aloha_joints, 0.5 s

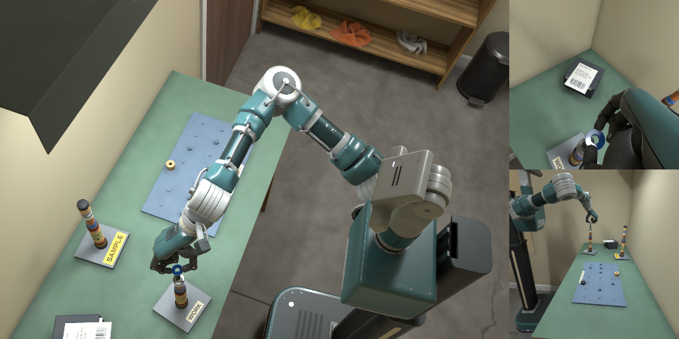R joints 111 23 -99 105 89 -57 75, 487 127 272, -26 28 -93, 93 32 -16, 11, tips 18 29 107, 18 65 108, 6 44 66, -10 42 59, -21 41 53. Torso joints 658. Camera 335 460 1332, 3 -52 -85, -97 -22 10
[1.931, 0.410, -1.730, 1.832, 1.552, -0.986, 1.305, 0.11, 0.018, 0.029, 0.107, 0.018, 0.065, 0.108, 0.006, 0.044, 0.066, -0.010, 0.042, 0.059, -0.021, 0.041, 0.053, 0.658]

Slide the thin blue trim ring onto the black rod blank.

[1.915, 0.391, -1.737, 1.822, 1.550, -0.990, 1.308, 0.08, 0.018, 0.031, 0.106, 0.018, 0.062, 0.107, 0.006, 0.044, 0.066, -0.010, 0.042, 0.059, -0.021, 0.041, 0.053, 0.658]
